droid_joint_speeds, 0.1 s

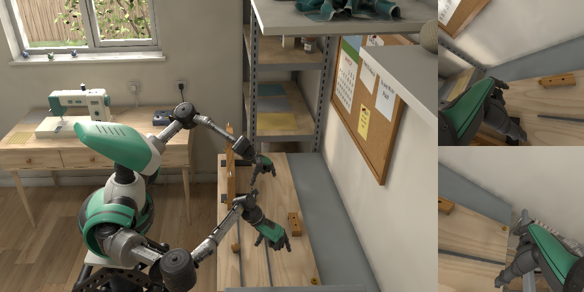R joints 107 41 -91 100 61 -83 74, 593 -140 156, 0 -1 -100, 97 -25 1, 72, tips 15 -12 123, 15 106 124, 7 44 74, -10 40 66, -21 39 59. L joints 134 42 -117 99 78 -79 86, 587 203 205, 0 -1 -100, -86 -51 0, 71, tips 15 12 123, 15 -105 124, 6 -44 74, -10 -40 66, -21 -39 59. Torso joints 220. Base. Camera 441 -1116 1185, -3 85 -52, 100 1 -3

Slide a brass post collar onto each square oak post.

[-0.04, -0.03, -0.02, -0.09, -0.03, 0.06, -0.03, 0.27, -0.003, 0.020, 0.015, 0.000, -0.040, 0.013, 0.000, 0.000, 0.000, 0.000, 0.000, 0.000, 0.000, 0.000, 0.000, -0.07, -0.03, 0.00, -0.07, -0.03, 0.09, -0.07, 0.28, 0.000, -0.036, 0.007, 0.000, 0.041, 0.010, 0.000, 0.000, 0.000, 0.000, 0.000, 0.000, 0.000, 0.000, 0.000, 0.000, 0.000, 0.000, 0.00]
